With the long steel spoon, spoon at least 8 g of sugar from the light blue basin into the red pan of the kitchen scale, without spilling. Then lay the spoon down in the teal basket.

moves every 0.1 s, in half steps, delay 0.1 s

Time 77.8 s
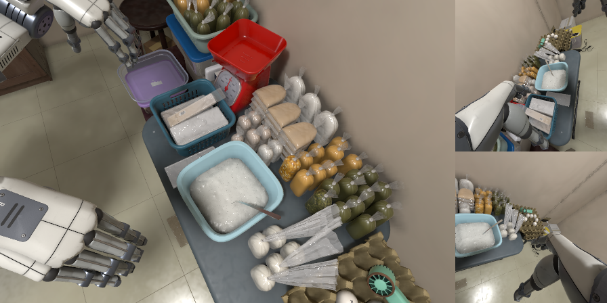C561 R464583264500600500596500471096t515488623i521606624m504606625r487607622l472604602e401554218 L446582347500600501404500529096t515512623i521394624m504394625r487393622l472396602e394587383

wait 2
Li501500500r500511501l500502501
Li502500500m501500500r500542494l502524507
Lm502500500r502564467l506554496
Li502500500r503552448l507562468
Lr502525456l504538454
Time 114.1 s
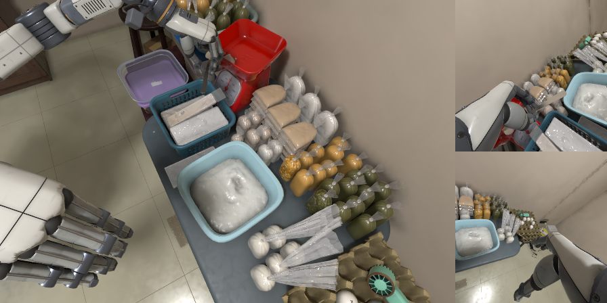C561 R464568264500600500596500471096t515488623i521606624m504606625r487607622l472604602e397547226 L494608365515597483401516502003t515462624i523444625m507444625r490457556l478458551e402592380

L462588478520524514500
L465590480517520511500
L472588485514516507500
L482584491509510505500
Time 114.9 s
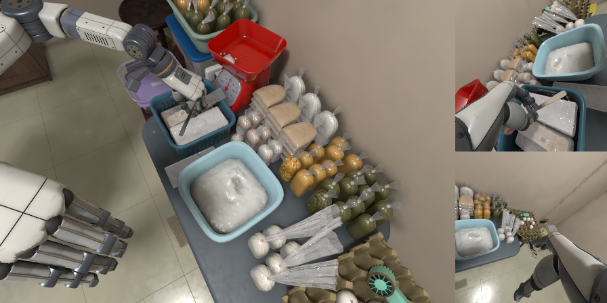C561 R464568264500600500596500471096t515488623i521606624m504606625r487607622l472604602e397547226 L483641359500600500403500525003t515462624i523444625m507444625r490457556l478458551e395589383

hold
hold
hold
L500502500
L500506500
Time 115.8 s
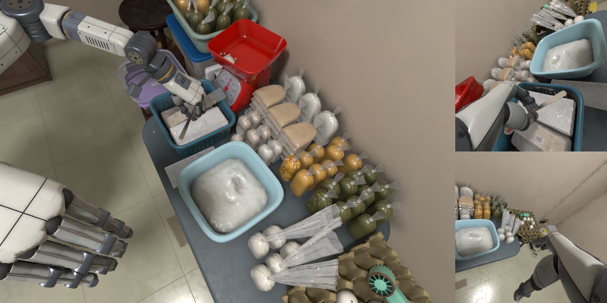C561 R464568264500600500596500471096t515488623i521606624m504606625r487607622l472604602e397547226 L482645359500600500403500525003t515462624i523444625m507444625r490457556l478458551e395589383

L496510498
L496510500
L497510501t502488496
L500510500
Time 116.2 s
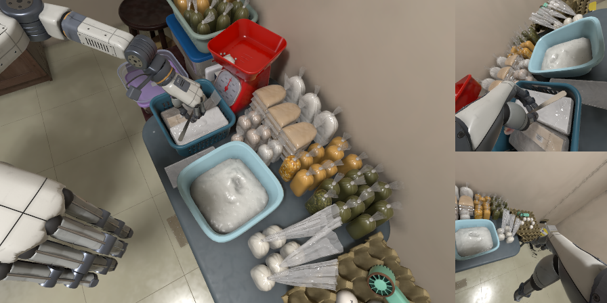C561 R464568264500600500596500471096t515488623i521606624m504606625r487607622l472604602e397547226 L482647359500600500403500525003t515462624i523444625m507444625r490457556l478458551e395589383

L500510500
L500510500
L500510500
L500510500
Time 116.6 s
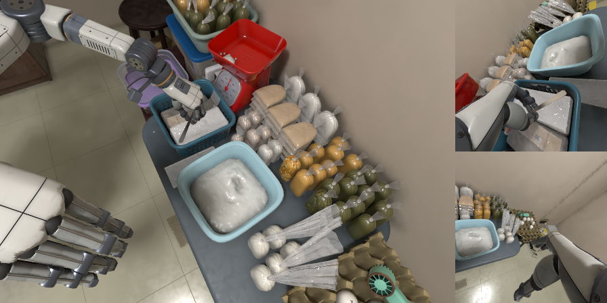C561 R464568264500600500596500471096t515488623i521606624m504606625r487607622l472604602e397547226 L482649359500600500403500525003t515462624i523444625m507444625r490457556l478458551e395589383

L500510500
L498510499
L498506499
L500502500t501487495m499507497
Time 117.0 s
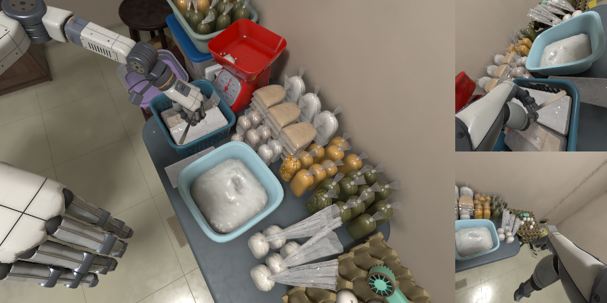C561 R464568264500600500596500471096t515488623i521606624m504606625r487607622l472604602e397547226 L481651359500600500403500525003t515462624i523444625m507444625r490457556l478458551e395590383

hold
hold
hold
Lt501488496i499505498m499505497
Lt501495498i500500499m500500498r500500502l500500501
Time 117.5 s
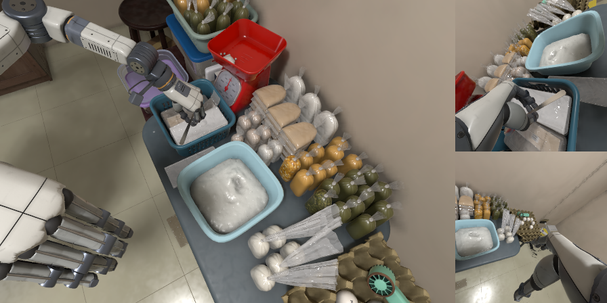C561 R464568264500600500596500471096t515488623i521606624m504606625r487607622l472604602e397547226 L482652359500600500403500525003t515462624i523444625m506445625r490457556l478458551e395590383

Lt500504500i501494500m500494500r500502507l500501504
Lt500508501i501492501m500492501r500502508l501502505
Lt500509501i500493501m500492501l500501504
Lm500496500r500501503
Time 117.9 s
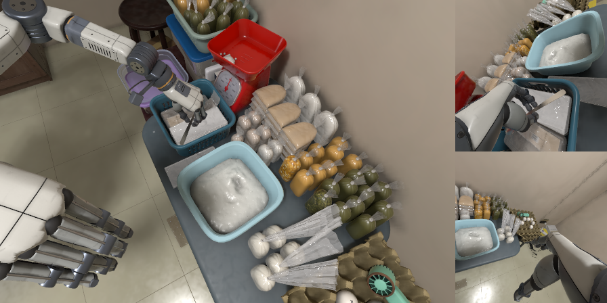C561 R464568264500600500596500471096t515488623i521606624m504606625r487607622l472604602e397547226 L482652359500600500403500525011t515465624i524439625m506439625r490459562l478459555e395590383

Lt500502500i500499500m500499500r500500502l500500502
hold
Lr500500501
Ll500500501
L500496500
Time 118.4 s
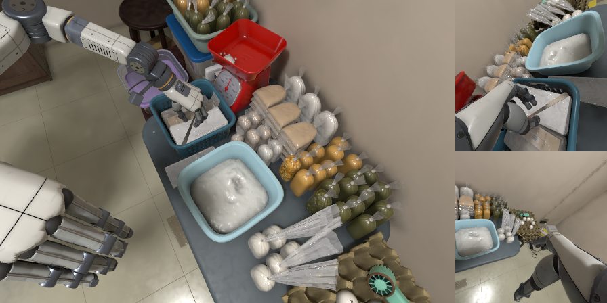C561 R464568264500600500596500471096t515488623i521606624m504606625r487607622l472604602e397547226 L482651359500600500403500525020t515471624i524435626m506436625r490460566l478460558e395590383

L500486500
L500470500l501501501
L498456499
L496442498
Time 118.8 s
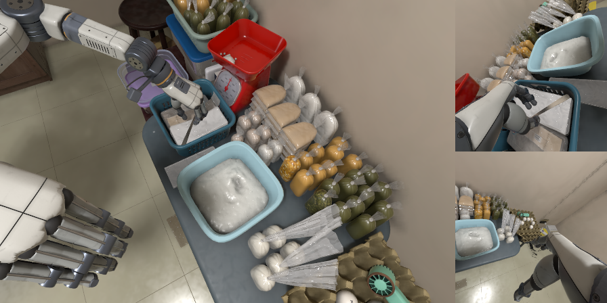C561 R464568264500600500596500471096t515488623i521606624m504606625r487607622l472604602e397547226 L481647359500600500403500525020t515471624i524435626m506436625r490460566l478460559e395589383

L493432496
L487424495
L480416494
L481418493
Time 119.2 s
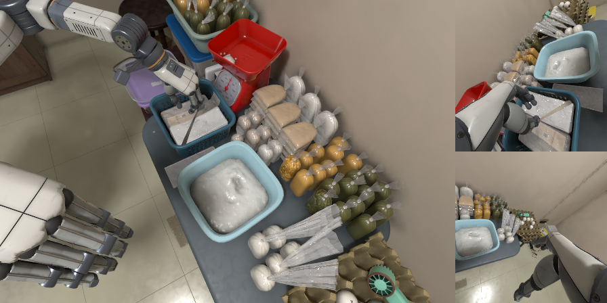C561 R464568264500600500596500471096t515488623i521606624m504606625r487607622l472604602e397547226 L479632358500600500403500525020t515471624i524435626m506436625r490460566l479461559e392585384

L481422493
L485436494
L491458495
L495476497
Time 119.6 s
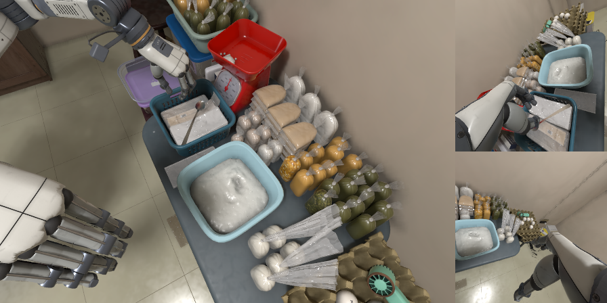C561 R464568264500600500596500471096t515488623i521606624m504606625r487607622l472604602e397547226 L475616357501600500403501525020t515471624i524435626m506436625r490460566l479461559e390582384

hold
hold
hold
hold
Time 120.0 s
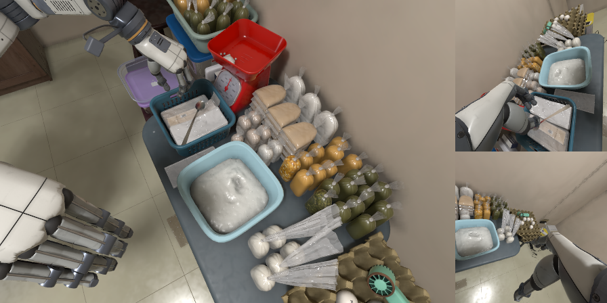C561 R464568264500600500596500471096t515488623i521606624m504606625r487607622l472604602e397547226 L474614356500600500403500525020t515471624i524435626m506436625r490460566l479461559e390582384

hold
hold
hold
hold
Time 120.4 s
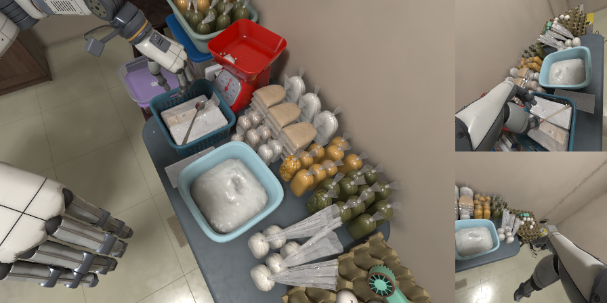C561 R464568264500600500596500471096t515488623i521606624m504606625r487607622l472604602e397547226 L475614356500600500403500525020t515471624i524435626m506436625r490460566l479461559e390582384

hold
hold
hold
hold
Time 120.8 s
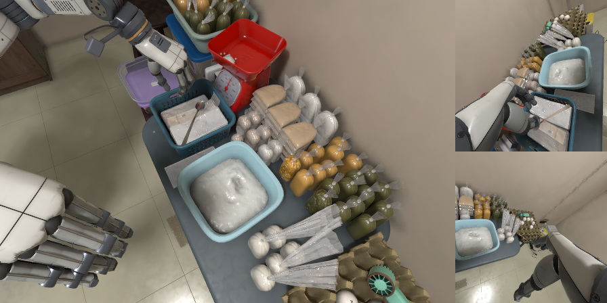C561 R464568264500600500596500471096t515488623i521606624m504606625r487607622l472604602e397547226 L475614356500600500403500525020t515471624i524435626m506436625r490460566l479461559e390582384

done
